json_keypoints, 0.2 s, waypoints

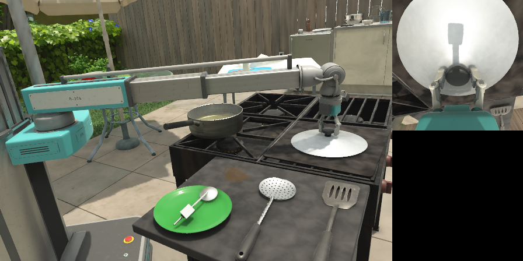R 1029 -202 810, 1 0 -100, 58 -82 0, 41. Camera 541 -1125 1219, 4 94 -35, 99 -8 -11
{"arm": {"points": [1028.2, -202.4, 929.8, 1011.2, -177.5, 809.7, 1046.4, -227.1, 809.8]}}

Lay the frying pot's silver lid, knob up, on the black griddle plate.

{"arm": {"points": [1029.0, -202.9, 927.5, 1003.7, -166.3, 807.4, 1055.6, -239.6, 807.7]}}
